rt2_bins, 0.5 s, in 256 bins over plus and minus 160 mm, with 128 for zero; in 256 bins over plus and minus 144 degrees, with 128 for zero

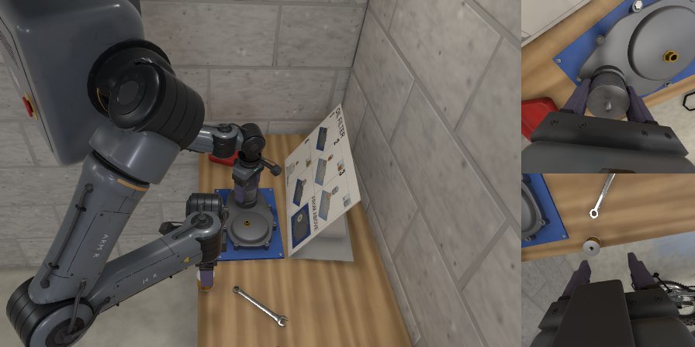R 136 -203 1001, 0 0 -100, -51 -86 0, 70. L 408 10 923, -1 0 -100, -96 -28 1, 61. Base. Camera -156 -711 1879, 47 55 -69, 80 -59 7

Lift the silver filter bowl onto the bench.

0 128 128 128 128 128 128 65 128 128 148 128 128 128 102 128 128 128
